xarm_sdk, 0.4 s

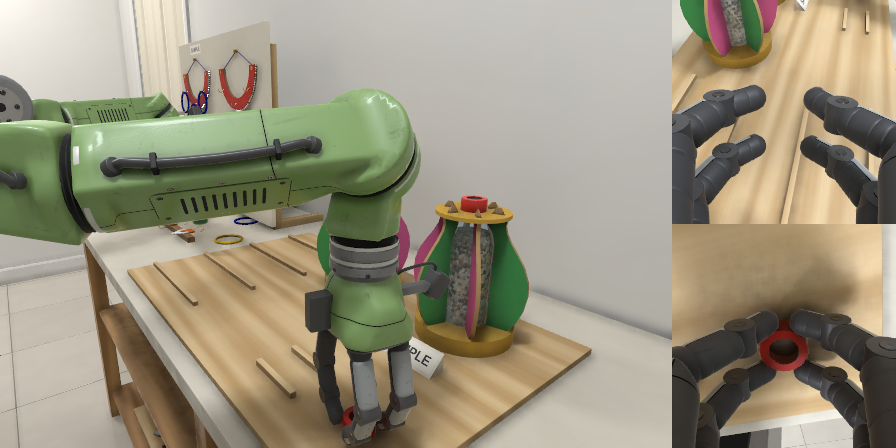R 393 -389 779, 0 0 -100, -37 -93 0, 6, tips 19 -11 145, 18 12 146, -18 14 145, -18 -14 146. L 565 96 917, 3 -87 -50, -100 -3 0, 23, tips 18 20 146, 18 -19 146, -18 -20 146, -18 20 146. Base. Camera 117 -607 1066, 71 65 -27, 67 -74 1
right.set_servo_cartesian([393.1, -388.8, 778.5, -179.9, 0.0, -21.7])
right.set_gripper_position(42)
right.move_thumb(18.9, -10.6, 145.2)
right.move_index(18.4, 11.7, 145.6)
right.move_middle(-18.4, 14.1, 145.5)
right.move_ring(-18.4, -13.6, 146.1)
left.set_servo_cartesian([564.6, 95.6, 917.0, 180.0, -60.1, -88.2])
left.set_gripper_position(154)
left.move_thumb(18.1, 19.5, 146.2)
left.move_index(18.4, -19.4, 146.1)
left.move_middle(-18.4, -19.9, 146.2)
left.move_ring(-18.4, 19.7, 146.1)
base.move(0.0, 0.0, 0.0)

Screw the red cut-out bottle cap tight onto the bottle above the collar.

right.set_servo_cartesian([395.9, -386.1, 810.6, -180.0, 0.0, -20.8])
right.set_gripper_position(0)
right.move_thumb(18.6, -7.6, 143.9)
right.move_index(18.4, 5.2, 143.1)
right.move_middle(-18.4, 7.7, 144.0)
right.move_ring(-18.4, -5.4, 143.0)
left.set_servo_cartesian([565.7, 83.5, 916.4, 179.9, -59.6, -85.3])
left.set_gripper_position(155)
left.move_thumb(18.1, 19.7, 146.2)
left.move_index(18.4, -19.7, 146.2)
left.move_middle(-18.4, -20.5, 146.1)
left.move_ring(-18.4, 20.0, 146.2)
base.move(0.1, 0.0, 0.0)
